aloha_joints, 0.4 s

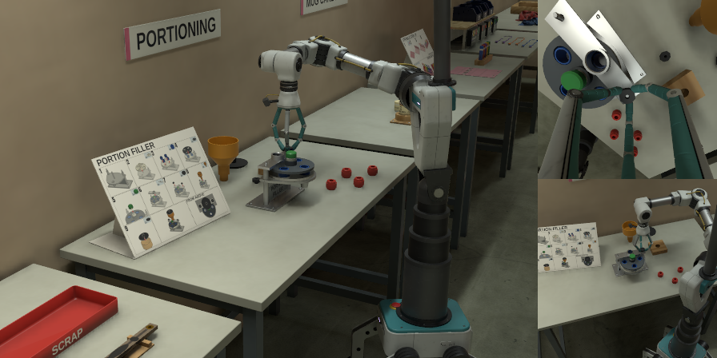R joints 111 40 -96 102 -77 92 -19, 489 -95 155, 0 0 -100, -16 -99 0, 22, tips 0 -17 198, 16 5 198, -14 13 198. Torso joints 296. Base. Camera 655 2280 900, -4 -94 -34, -100 4 0
[1.939, 0.689, -1.679, 1.784, -1.344, 1.599, -0.327, 0.13, 0.000, -0.017, 0.198, 0.016, 0.005, 0.198, -0.014, 0.013, 0.198, 0.296, 0.000, 0.000, 0.000]

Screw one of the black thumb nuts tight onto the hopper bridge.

[1.934, 0.690, -1.670, 1.789, -1.345, 1.604, -0.379, 0.23, 0.001, 0.013, 0.186, -0.033, -0.001, 0.176, 0.019, -0.026, 0.175, 0.297, 0.000, 0.000, 0.000]
